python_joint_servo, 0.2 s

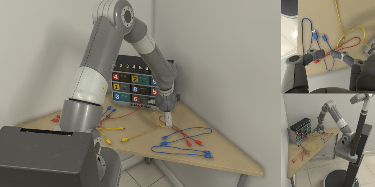R joints 10 44 -18 105 5 35 -55, 547 -248 92, 1 -10 -100, 98 18 -1, 16, tips 0 -21 158, 30 125 157, 0 18 160, -30 125 157. Torso joints 813. Base. Camera -419 -239 955, 80 10 -59, 12 -99 -1
arm.servo_j([0.182, 0.763, -0.306, 1.841, 0.089, 0.610, -0.953])
arm.gripper.move(0.016)
arm.move_thumb(0.000, -0.021, 0.158)
arm.move_index(0.030, 0.125, 0.157)
arm.move_middle(0.000, 0.018, 0.160)
arm.move_ring(-0.030, 0.125, 0.157)
torso.move(0.813)
base.move(0.000, 0.000, 0.000)

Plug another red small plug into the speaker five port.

arm.servo_j([0.192, 0.798, -0.374, 1.804, 0.164, 0.668, -0.782])
arm.gripper.move(0.015)
arm.move_ring(-0.030, 0.124, 0.157)
